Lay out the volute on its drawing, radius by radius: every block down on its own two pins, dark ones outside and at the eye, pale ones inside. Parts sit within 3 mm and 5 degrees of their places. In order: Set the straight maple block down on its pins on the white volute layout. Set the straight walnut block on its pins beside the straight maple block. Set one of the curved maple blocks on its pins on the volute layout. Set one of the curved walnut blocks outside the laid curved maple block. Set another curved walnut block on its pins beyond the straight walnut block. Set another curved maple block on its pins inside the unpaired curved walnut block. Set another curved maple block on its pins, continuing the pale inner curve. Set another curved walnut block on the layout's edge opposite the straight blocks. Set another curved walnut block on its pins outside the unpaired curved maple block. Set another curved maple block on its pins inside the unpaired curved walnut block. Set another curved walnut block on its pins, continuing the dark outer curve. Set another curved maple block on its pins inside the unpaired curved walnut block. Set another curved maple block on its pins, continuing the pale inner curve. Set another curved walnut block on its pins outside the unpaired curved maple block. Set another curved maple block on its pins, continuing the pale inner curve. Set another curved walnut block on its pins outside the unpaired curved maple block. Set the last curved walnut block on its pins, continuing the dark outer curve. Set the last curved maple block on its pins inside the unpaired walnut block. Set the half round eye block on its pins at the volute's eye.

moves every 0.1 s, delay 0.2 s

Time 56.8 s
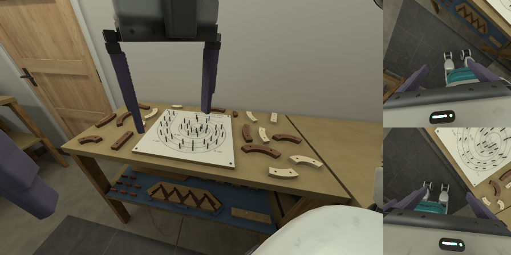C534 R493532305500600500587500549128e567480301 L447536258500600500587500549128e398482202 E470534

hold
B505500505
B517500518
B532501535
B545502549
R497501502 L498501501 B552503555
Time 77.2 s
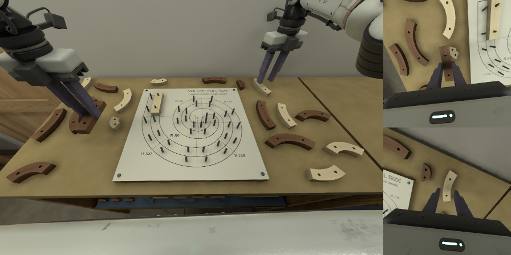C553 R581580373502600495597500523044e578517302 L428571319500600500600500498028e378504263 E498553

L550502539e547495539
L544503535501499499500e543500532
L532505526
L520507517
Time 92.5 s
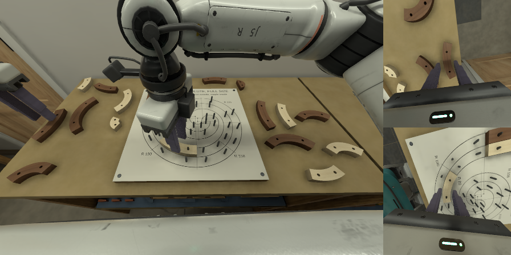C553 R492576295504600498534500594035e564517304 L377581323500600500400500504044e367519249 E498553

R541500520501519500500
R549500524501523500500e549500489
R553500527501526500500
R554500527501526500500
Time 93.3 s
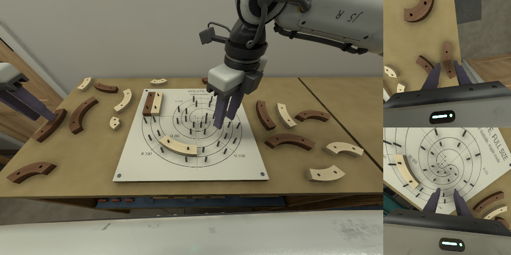C553 R528574313502600499581499558044e599519294 L377581323500600500400500504044e367519249 E498553

R554500528501526500500e526502478
R550502525501524500500e521504481
R544506522501521500500e516505485
R532511516500515500500
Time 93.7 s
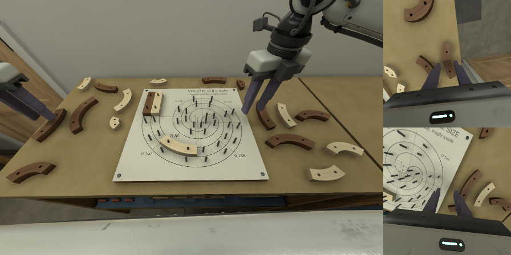C553 R553574325500600499598500521044e613521283 L377580323500600500400500504044e367518249 E498553

R521515510500510499500
R510513506501505499500
R502507502
R500503500
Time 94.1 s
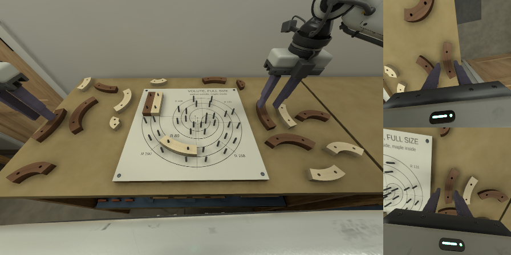C553 R568578332500600499600500496044e619524278 L377580323500600500400500504044e367518249 E498553

hold
hold
hold
hold
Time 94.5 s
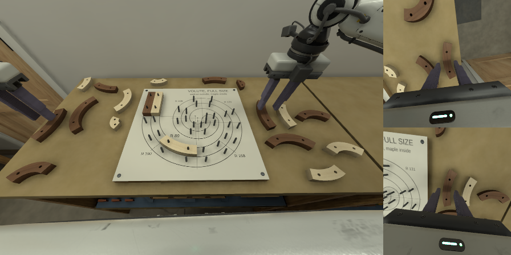C553 R569580332500600500600500495044e619524278 L377580323500600500400500504044e367518249 E498553

R499504500
R499508500
R499512500
R499513500
R500512500
R500509500500500500473
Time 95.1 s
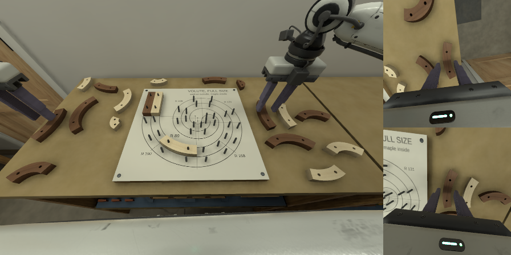C553 R568584332500600500600500495044e619526278 L377580323500600500400500504044e367518249 E498553

R500505500
R500502500
R500501500
hold
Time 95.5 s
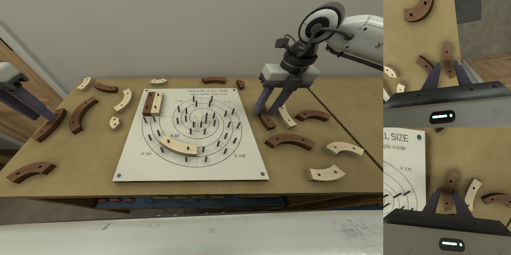C553 R568588332500600500600500495040e619527278 L377580323500600500400500504044e367518249 E498553

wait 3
R500500500
R500495500
R500488500
R499474500
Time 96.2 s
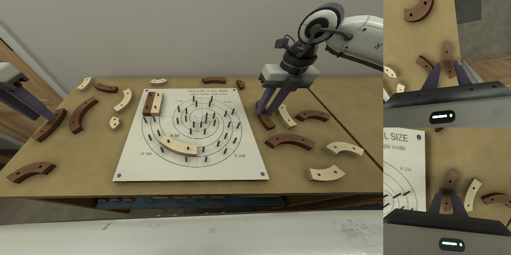C553 R568588332500600500600500495028e619527278 L377580323500600500400500504044e367518249 E498553

R496463498500499500500
R488466493500495500500
R478477488500490500500
R465489481499485500500e488490510
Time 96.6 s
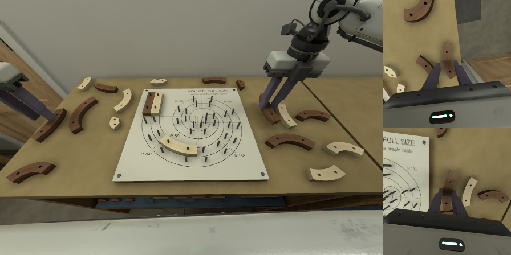C553 R568577332500600500600500496028e618524278 L377580323500600500400500504044e367518249 E498553

R454497475499480500500e484491514
R448499471500477500500
R445500469500476501500
R445500469500476501500
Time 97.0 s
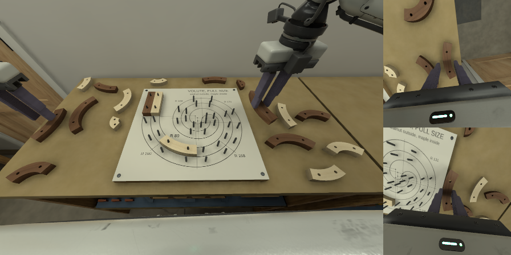C553 R553571324500600500598500518028e613519283 L377580323500600500400500504044e367518249 E498553

R445500469499476500500
R444500470499476500500e459492522
R444500469499476501500e455490519
R445500469500476501500
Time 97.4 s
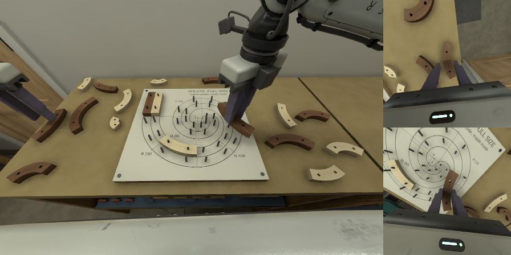C553 R528571311501600500585499553028e599517293 L377581323500600500400500504044e367518249 E498553

R446500470500476501500
R449501472500478501500
R455503475500481501500
R467506482500486501500
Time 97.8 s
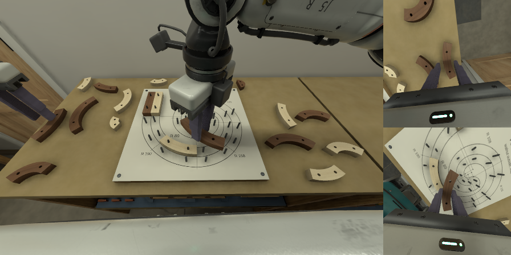C553 R504571297501600500560499580028e577514301 L377581323500600500400500504044e367518249 E498553

R480507489499491501500
R491506495499495501500
R497504499
hold
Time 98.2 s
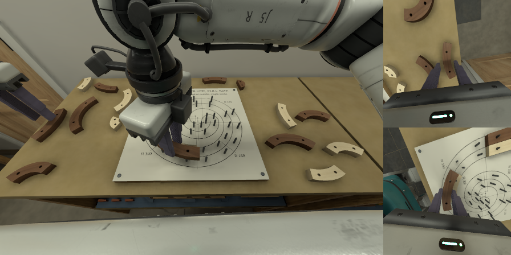C553 R488573289501600500540500592028e562514303 L377581323500600500400500504044e367518249 E498553

R500500500
hold
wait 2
R501501500501500500500 L500504500
R501503500 L500509500
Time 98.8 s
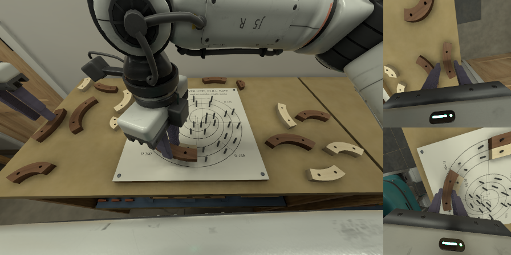C553 R487574289500600500539500592028e561515303 L377581323500600500400500504044e367518249 E498553

R500504500 L499513499
R500505500 L499514500
R500506500 L500512500
R500508500 L500509500500500500473
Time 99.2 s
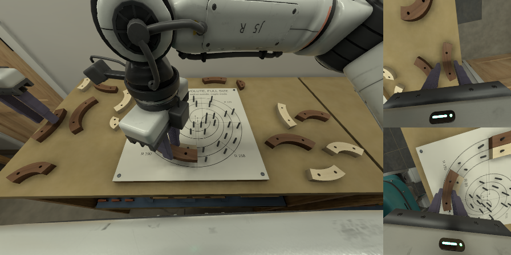C553 R488576289500600500539500592028e561515303 L377585323500600500400500504044e367520248 E498553

R500509500 L500505500
R500509500 L500503500
R500507500
R500505500500500500510
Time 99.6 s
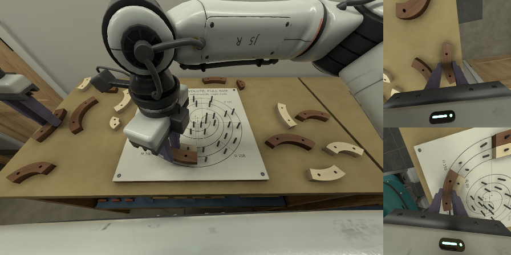C553 R488579289500600500538500592028e561517304 L377588323500600500400500504029e367521248 E498553

R500504500500500500506
hold
hold
L500500500
